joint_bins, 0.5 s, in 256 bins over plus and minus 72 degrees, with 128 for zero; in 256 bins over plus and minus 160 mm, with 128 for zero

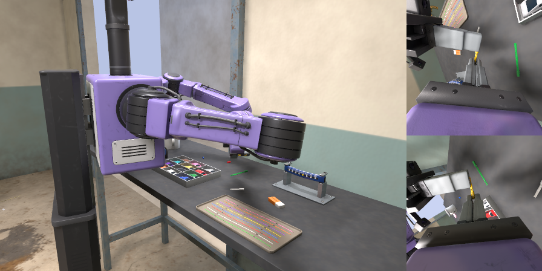R joints 83 49 85 125 -100 -46 -62, 445 5 107, 28 65 -70, -29 -64 -71, 6. L joints 97 31 69 86 -17 -68 27, 495 -1 108, -28 -65 -71, 29 65 -71, 3. Torso joints 709. Base. Camera -86 -891 434, 40 88 -24, 91 -41 0

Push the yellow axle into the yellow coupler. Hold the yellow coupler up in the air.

128 128 128 128 128 128 128 0 128 132 129 134 125 129 130 0 128 128 128 128
